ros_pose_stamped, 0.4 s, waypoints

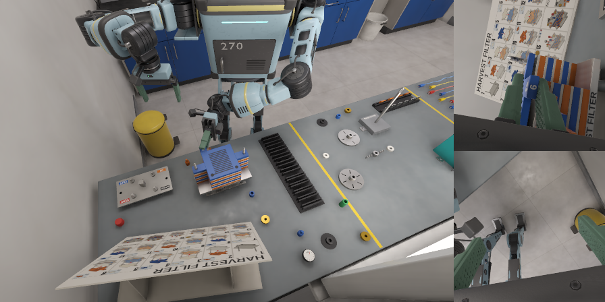R 419 -290 239, 0 0 -100, 0 -100 0, 110. L 561 -138 135, 98 -18 -7, -7 -2 -100, 15. Base. Camera 985 -10 726, -57 -6 -82, -5 100 -4
right_pose: {position: {x: 0.4193, y: -0.2895, z: 0.2395}, orientation: {x: -1.000, y: -0.001, z: 0.000, w: 0.001}}
right_gripper: {position: 0.1100}
left_pose: {position: {x: 0.5611, y: -0.1378, z: 0.1349}, orientation: {x: -0.477, y: 0.553, z: -0.533, w: 0.427}}
left_gripper: {position: 0.0154}
base: {forward: 0.0000, left: 0.0000, turn_left: 0.000}

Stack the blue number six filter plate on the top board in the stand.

right_pose: {position: {x: 0.4193, y: -0.2896, z: 0.2396}, orientation: {x: -1.000, y: -0.001, z: 0.000, w: 0.002}}
left_pose: {position: {x: 0.5487, y: -0.1429, z: 0.1355}, orientation: {x: -0.476, y: 0.555, z: -0.532, w: 0.428}}
base: {forward: -0.0001, left: 0.0002, turn_left: 0.000}
